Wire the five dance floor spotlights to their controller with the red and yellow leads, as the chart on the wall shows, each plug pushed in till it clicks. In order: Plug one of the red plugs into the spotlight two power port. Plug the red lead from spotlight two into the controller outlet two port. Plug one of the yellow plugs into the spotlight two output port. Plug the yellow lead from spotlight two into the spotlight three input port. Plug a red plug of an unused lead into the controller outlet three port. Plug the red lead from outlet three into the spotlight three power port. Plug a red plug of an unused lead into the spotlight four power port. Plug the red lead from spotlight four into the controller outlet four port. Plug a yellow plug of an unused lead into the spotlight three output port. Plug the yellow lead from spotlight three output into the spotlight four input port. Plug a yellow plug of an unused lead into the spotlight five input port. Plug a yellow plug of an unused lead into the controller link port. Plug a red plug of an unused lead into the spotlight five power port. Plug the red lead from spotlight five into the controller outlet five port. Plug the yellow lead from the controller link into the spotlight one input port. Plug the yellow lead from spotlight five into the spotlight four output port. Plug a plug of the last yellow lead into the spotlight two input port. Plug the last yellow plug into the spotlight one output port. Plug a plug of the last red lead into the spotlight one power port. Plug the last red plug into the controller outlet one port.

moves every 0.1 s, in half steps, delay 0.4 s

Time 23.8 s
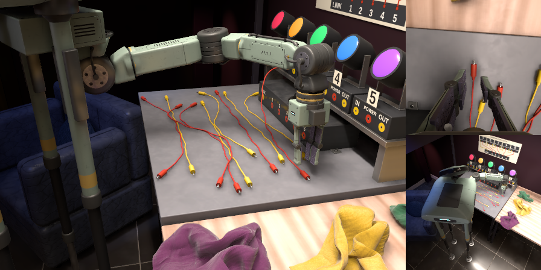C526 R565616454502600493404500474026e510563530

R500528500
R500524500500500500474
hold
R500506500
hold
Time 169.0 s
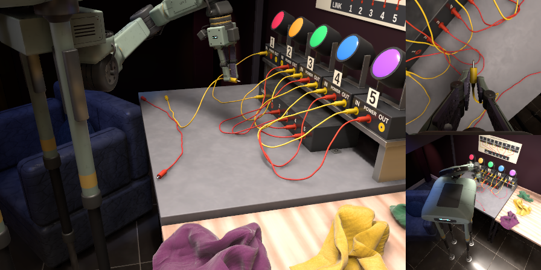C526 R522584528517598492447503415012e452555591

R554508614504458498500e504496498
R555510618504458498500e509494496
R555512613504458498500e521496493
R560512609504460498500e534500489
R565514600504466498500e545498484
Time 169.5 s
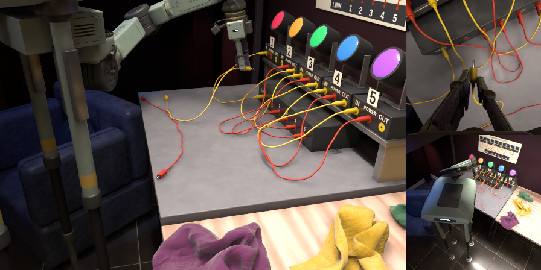C526 R536584559518598500482503402012e447555593

R573518575504476498500
R577518544504486498500
R568516520
R548512509
R528508503
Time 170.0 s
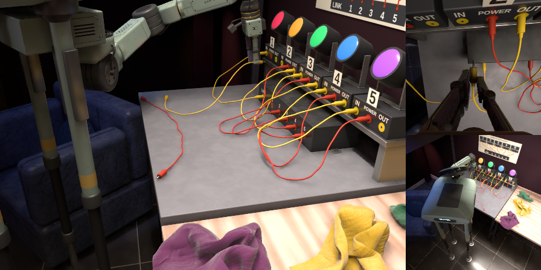C526 R553588589517598508518505402012e457554589

hold
hold
hold
hold
hold
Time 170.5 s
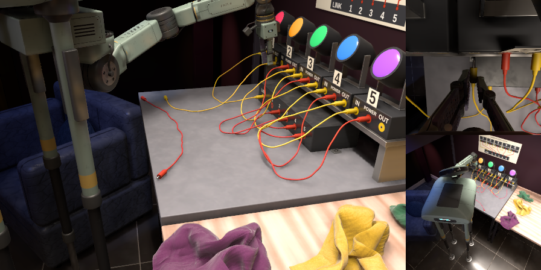C526 R564591592517598509520506402012e466556585

R501500497
hold
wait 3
R504498500
R508498503
R512500503
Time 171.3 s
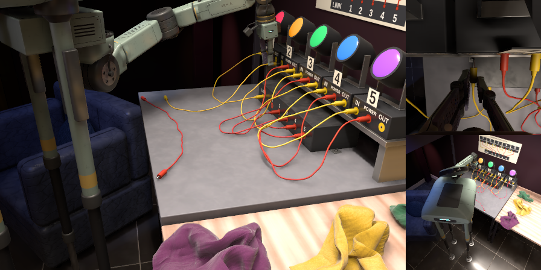C526 R564591592517598509520506402012e467556585

R512500501
R512500501
R511500504502500499500
R512502501
R513502501
R514502502501500497500
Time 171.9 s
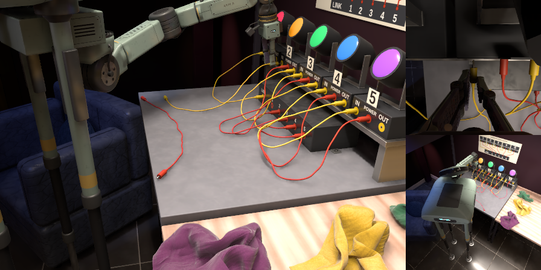C526 R566590592517598509520506402012e469556583

R516502502
R516502502
R521502502
R523502503500500496500
R522502501
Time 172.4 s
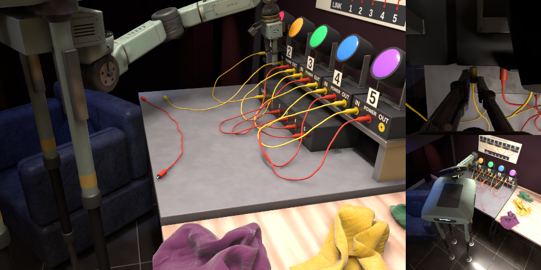C526 R568591593517598510520507402012e472556582

hold
hold
R508504499e484496507
R499504498501502493514
hold
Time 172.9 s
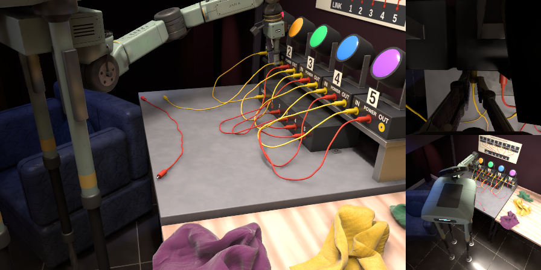C526 R570590593516598510521506402012e474556580

R499502498
hold
R496498500
R485490496
R471478493
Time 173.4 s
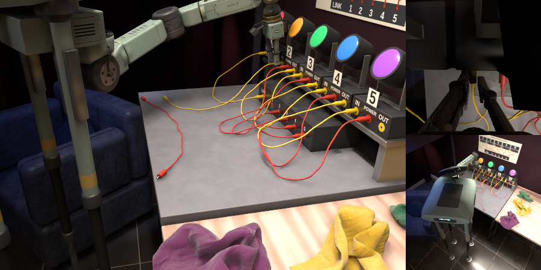C526 R570591592518598510520506402018e472555581

R449468490500494500500
R429466488498486501500
R404478491497468503500e424484532
R381494494495448504500e406484534
R368506494494436505500e394490532
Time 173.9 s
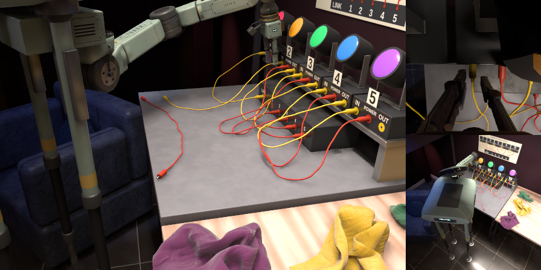C526 R566588592519598510520506402026e466554585

R362510496494430505500e391494527
R362516496494428505500e391498521
R362522496493430503500e390502514
R365530497490430502500e383496504
R369538497490430502500e377478490
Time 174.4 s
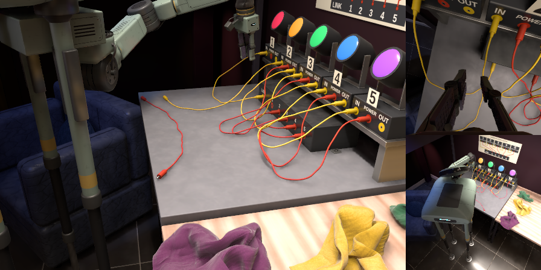C526 R537585590512598514556504418026e441551593

R368546498492428501500e376486483
R369552497492428501500e376500479
R374556498491432500500
R378562498493434499500
R396566499496446500500
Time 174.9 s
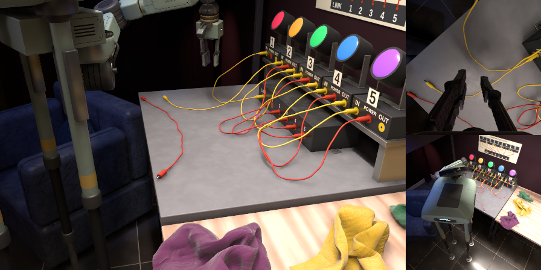C526 R506591589504599513592502461026e416549594

R414572499496460500500
R445562499496480500500
R471546498498494501500e473518488
R489524500
hold
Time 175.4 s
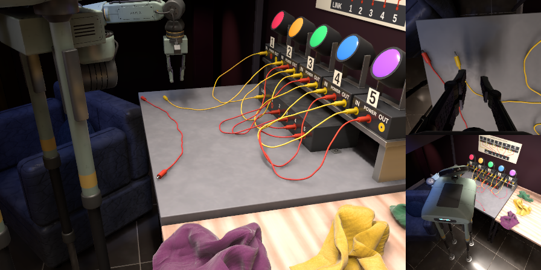C526 R474606589499600508598500518026e385554587

R500500500
hold
R500502500500498500500
R501510506500492500500
R500520509500486500500
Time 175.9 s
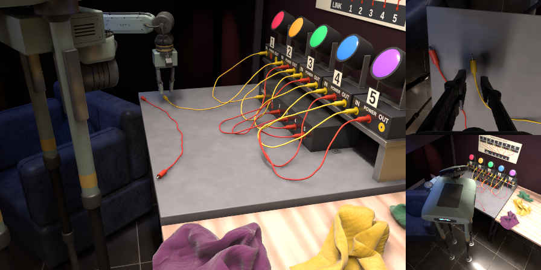C526 R466616589498600507596500527026e377559584

R500528511500486500500
R500532509500488500500
R500530504
R500526500500498500474
hold
hold
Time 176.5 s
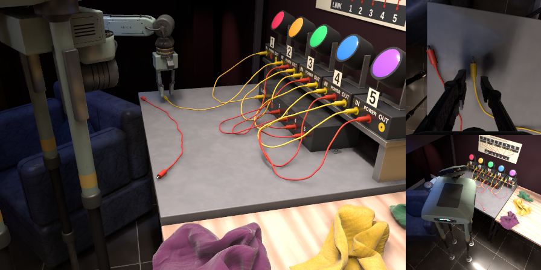C526 R466620590498600507594500534026e377560585

R500500500
hold
hold
R500498500
R500482500
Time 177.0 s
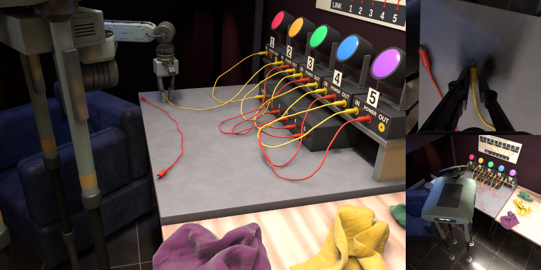C526 R466625591497600506593500537013e377563585

R503462501
R512436503500506500500e515462500
R528420505499518503500
R563420509499538507500
R594428515498558510500
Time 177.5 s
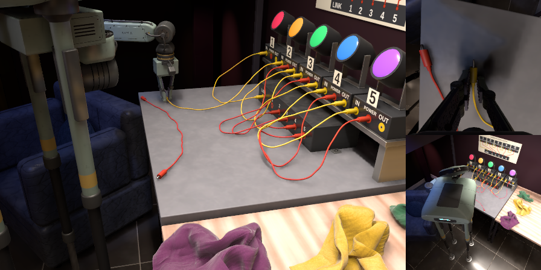C526 R466623591497600507593500537012e377561585

R614436519499570512500
R621440520502574510500e636470529
R624446517504574509500e633472517
R626452518504578509500e635478507
R629462519507580510500e633486499
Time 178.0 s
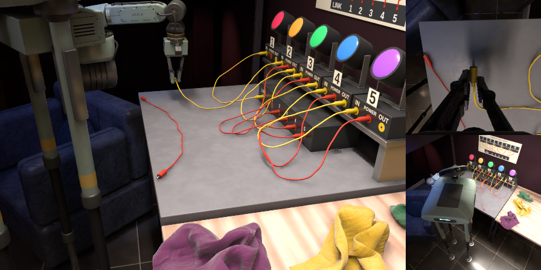C526 R478605593495600506599504512012e391553590

R630472520510580508500e625490490
R632480520511582506500e620496483
R634486521511582506500e612500476
R628496521512574503500e600504473
R625500520512568501500e593506469
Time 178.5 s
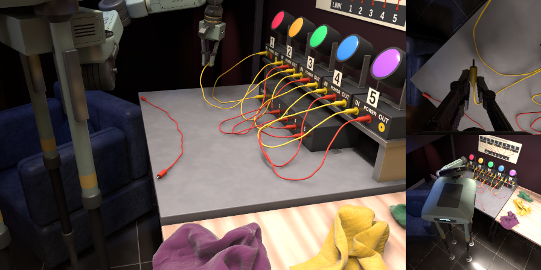C526 R511591597491599513583514447012e427547594

R610508521509546500500e586512468
R597514520506526499500e581516466
R571516516504510498500e563514469
R548514514
R524508509
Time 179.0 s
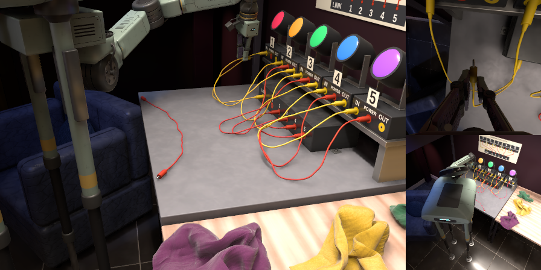C526 R547588602500597525526524407012e461548585

R509504505
hold
hold
hold
hold
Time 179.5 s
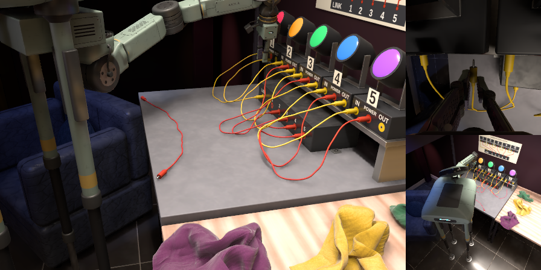C526 R561591605502596527520526405012e472550580

R502502499
R504502500
R507500501
R510500502
R511500504
R512500503
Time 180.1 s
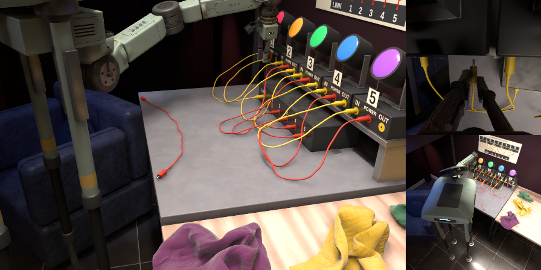C526 R562591605502596527520526405012e472550580

R512500501
R513500501
R514502502501502497500
R514502502
R514502502
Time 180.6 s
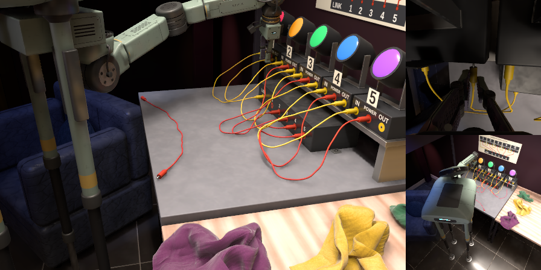C526 R564591606502596527520526405012e475551578

R519502503
R521502502
R523502503
R521502502
R518504501501502493500
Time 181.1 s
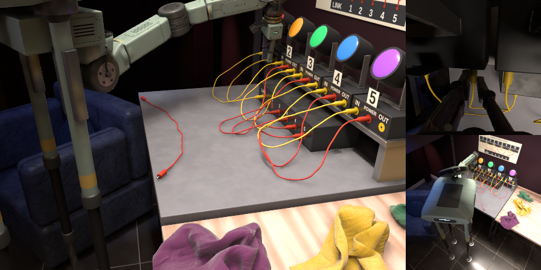C526 R566591606502596527519526405012e477551576

hold
hold
hold
R509502500
R501502497502502495514
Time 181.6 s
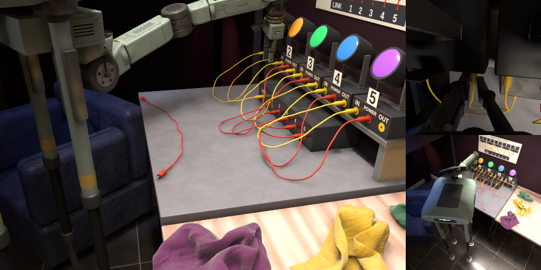C526 R567591606502596527520526405012e480552574

R499502498
hold
hold
R497498499
R487492495
R474480490
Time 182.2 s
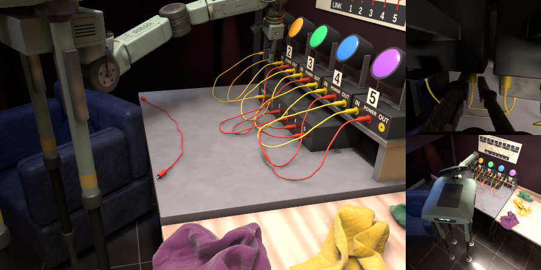C526 R567591606503596527520526406018e478552576

R456470485498498501500e455474522
R438468480497492499500
R415478481497474497500
R393490482494456496500
R380500486492444497500e403488537
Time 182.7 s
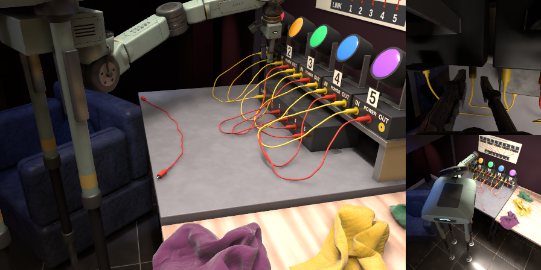C526 R564589605504596528520526406026e474550578

R373506485491436495500e394488532
R371508486493434494500e390494528
R371510486493434494500e387500522
R369514487495434494500e384500515
R373518487495436494500e382502507
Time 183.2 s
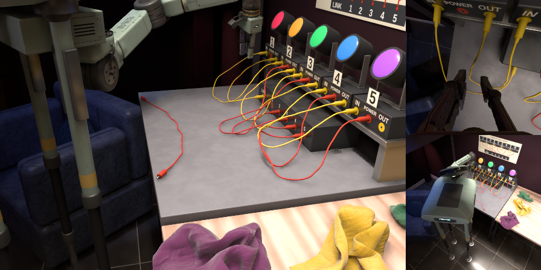C526 R541585600500597525545522414026e453546588

R375522486497436493500e384506500
R373528487497432493500e378508491
R375532486499434492500e380510482
R375536486499434494500e378514474
R375540486501434493500e378516463
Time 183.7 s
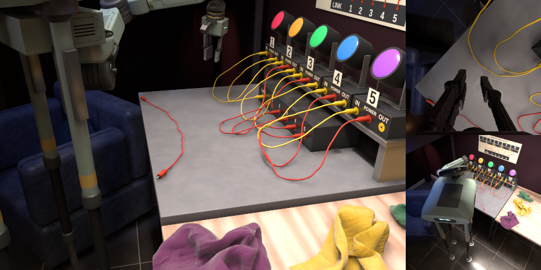C526 R508588597495598519587514452026e423545593

R375544486503434492500e378516452
R378546487503434492500e382520443
R387546487502438495500e391522439
R403556489503452497500e413526443
R423562491502466499500
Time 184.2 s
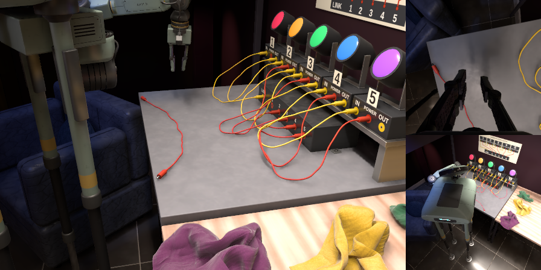C526 R472598593492598516599505515026e383549585

R454554495502484499500
R474542496500494500500
R488522499
R497506499
hold
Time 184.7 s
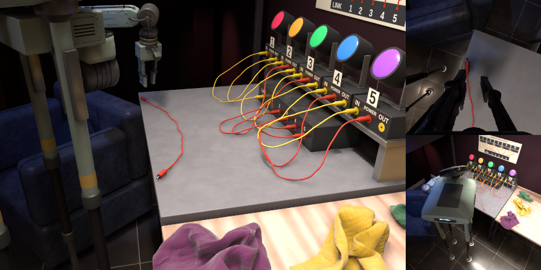C526 R448610590491598515584500554026e364555573

hold
R503510501500504500500
R504522500500510500500
R504532500500510500500
R502532499500508500500
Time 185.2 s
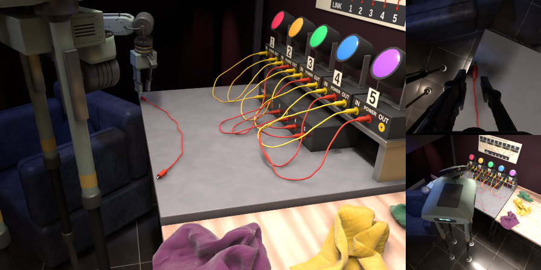C526 R444616590490598515583500556026e360558571

R502530499
R500524500500502500474
R500514500
hold
hold
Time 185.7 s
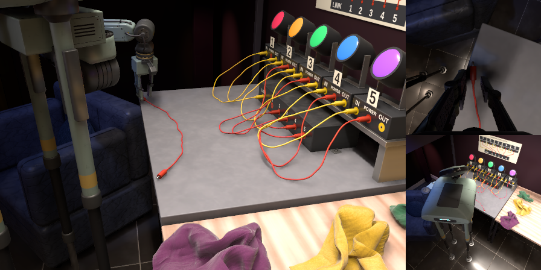C526 R445622590491598515586500550026e361561572

hold
hold
R500498500
R500484500e501486497
R503464501e503472497
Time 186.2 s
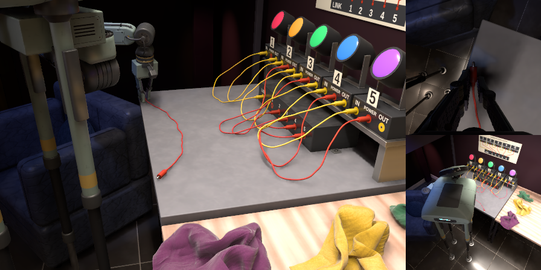C526 R445625590491598515587500550013e361563573

R511440504500504500500
R526424508501514502500
R558428516499532503500
R589438521498548505500
R609444528498558505500
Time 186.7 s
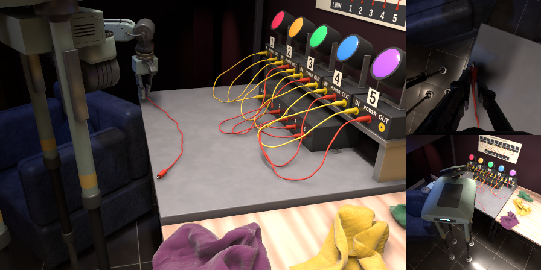C526 R446620590491598515587500550012e361560572

R615450531500562504500e604476556
R615454531502562504500e605478547
R616456529502562504500e601484540
R619460530502564504500e605490534
R618466532503564503500e602494526
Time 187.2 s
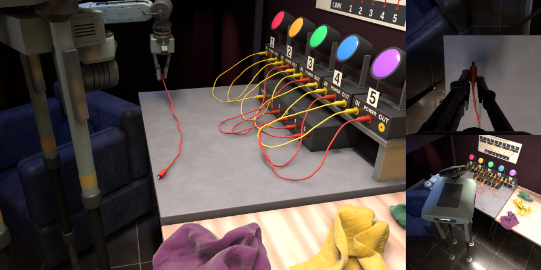C526 R466602595494598517599504515012e377553583

R620472533503566503500e604496521
R622476533503568503500e606500516
R625484534506568504500e605506510
R623490534507566501500e602508502
R623494534507566501500e599510497
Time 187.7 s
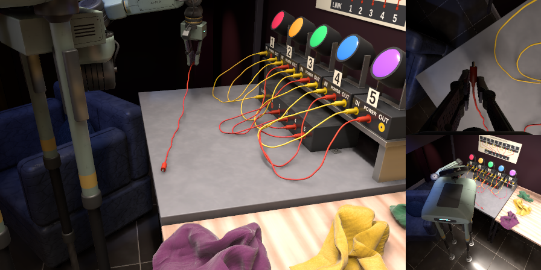C526 R499591604501598519588508454012e410548594

R621494535507566501500e599510491
R620498533506562499500e601512485
R612504530506550499500e596514479
R599510525505532498500e590510475
R587516522504518498500
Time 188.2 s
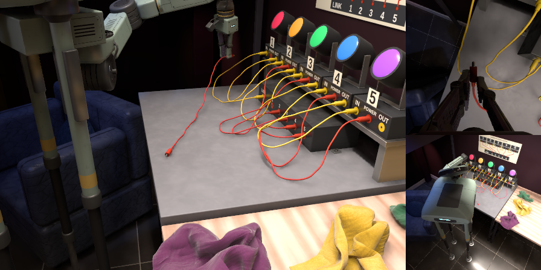C526 R529588611509598520550513415012e433550594

R565516519
R543514513
R521508508
hold
R501500502502500499500
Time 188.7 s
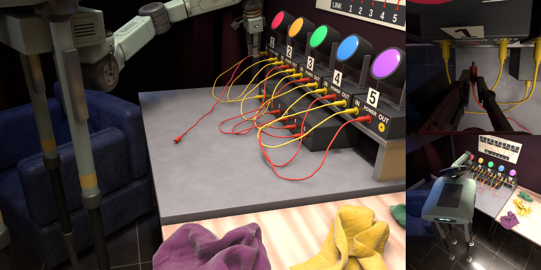C526 R556589617515597518520515403012e459552588

hold
hold
hold
R498500501
R499500503
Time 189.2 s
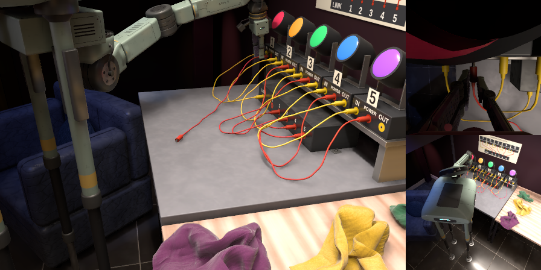C526 R560591618515597519520516403012e466554585

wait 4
R502500499
R504500500
R509500500
R512500501
R512500501
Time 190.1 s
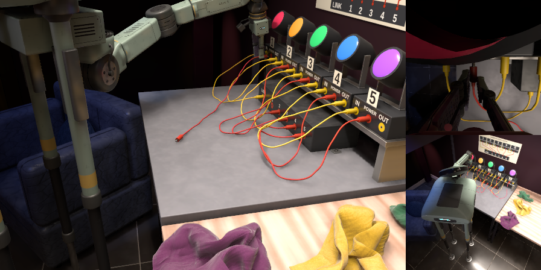C526 R560591619515597519520516403012e466554585

R512500501
R512500501
R514500502
R516502502501500497500
R519502503
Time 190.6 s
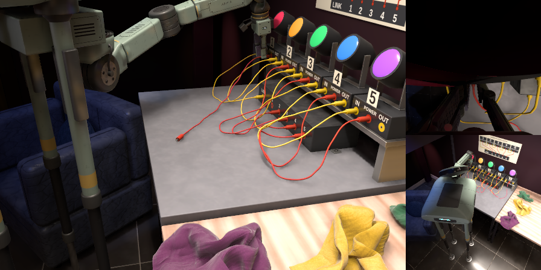C526 R562591619515597519520516403012e469554583

R521502504502500495500
R523502503
R521502502502502495500
hold
hold
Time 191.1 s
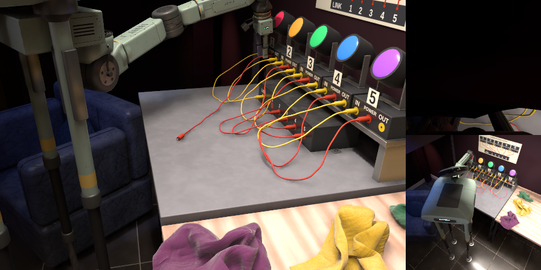C526 R564591619514597519520516403012e472554581

R509502500
R499502498501502493514
R499502498
hold
hold
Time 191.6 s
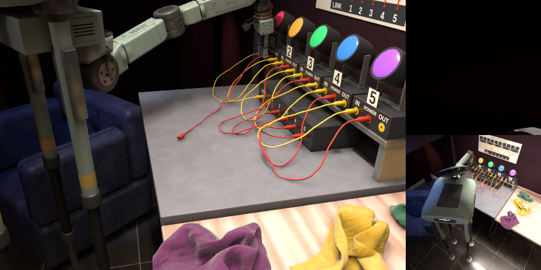C526 R564591619514597519520516403012e472554581

R497498499
R487490495
R474480490e469482514
R458470484500502500500
R446468472500510500500
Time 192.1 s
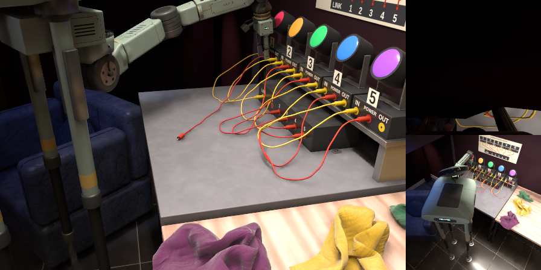C526 R564591619517597519520516403026e470554582

R436476446498528501500
R431490419496546502500e410500534
R430500402494558501500e411510531
R429504396493564503500e419518525
R427508392493566503500e435524521
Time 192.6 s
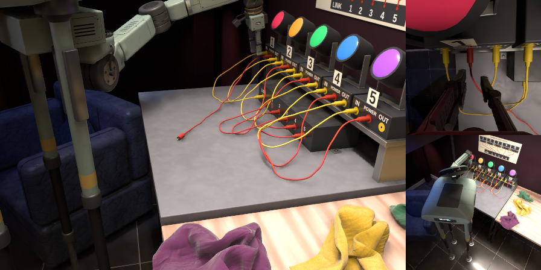C526 R552584612519597518511516402026e455551589

R430510393493566503500e444528517
R429512392494568505500e451530513
R430514393494568505500e463530510
R431518395494566505500e475536509
R433520396494566505500e484536507
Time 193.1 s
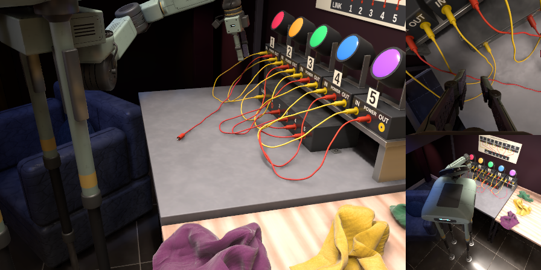C526 R536585588523597504463513408026e438554595

R433524396496568506500e492534506
R433528396496568506500e502532504
R433532394496568506500e498510501
R436536397496566506500e502498499
R436538397499566507500e520506500
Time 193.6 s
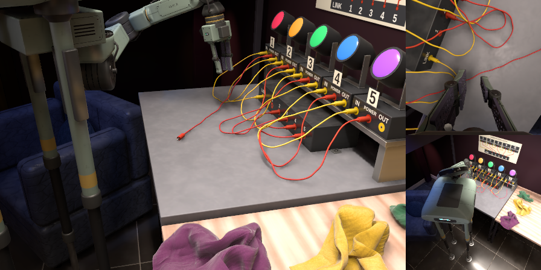C526 R516590559517598488414508449026e427563598

R438540396499566507500e540526502
R439540398499566507500e554524498
R438544401498564505500e560524493
R448552418500550504500e554524493
R460560435499534503500e543528494
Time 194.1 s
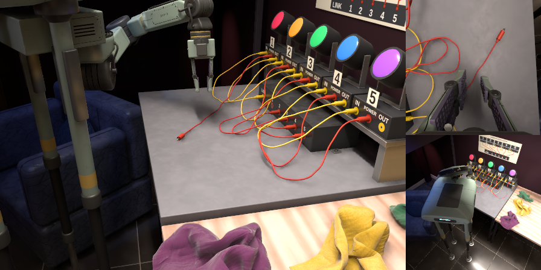C526 R500598534504598482400504501026e428565598

R474554457499518503500
R487540475
R496520491
R498508496
hold
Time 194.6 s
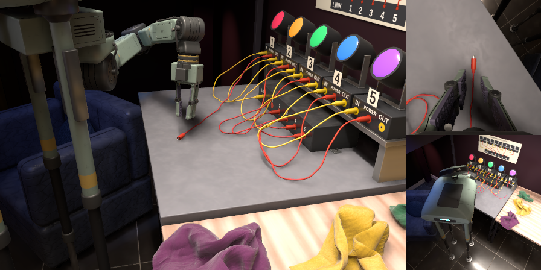C526 R486612513492598483410500544026e441571597

hold
R501510502
R502522499
R502532499
R502532499
R500530500
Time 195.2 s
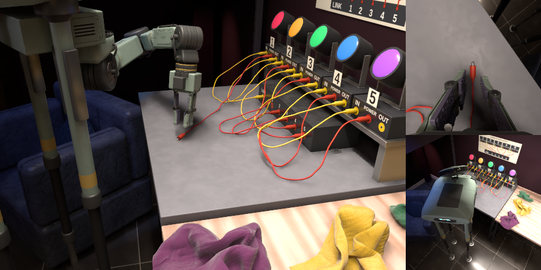C526 R485616511491598483410500544026e443575596

R500522500500502500474
R501514502
hold
R500500500
hold
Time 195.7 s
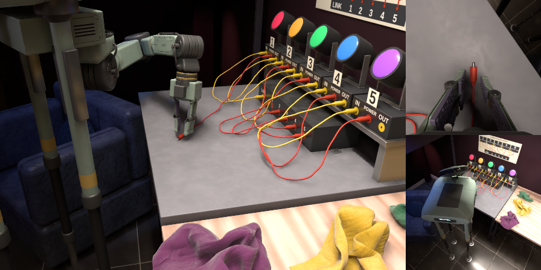C526 R485623511491598483410500544026e443579596

hold
hold
hold
R500496500
R500482500e498484501
